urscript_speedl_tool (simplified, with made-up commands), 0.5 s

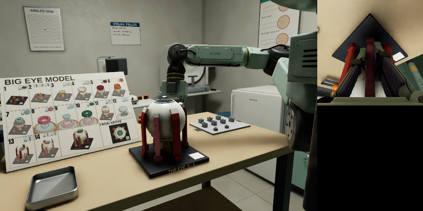R 40 198 657, -11 95 -31, 94 0 -34, 13. Base. Camera 282, -1 20 98, 100 4 0

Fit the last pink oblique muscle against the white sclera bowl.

speedl(in_tool([0.003, -0.001, 0.012, 0.01, 0.02, 0.00]), a=5)
rq_move(238)
set_base([0.000, 0.000, 0.000])
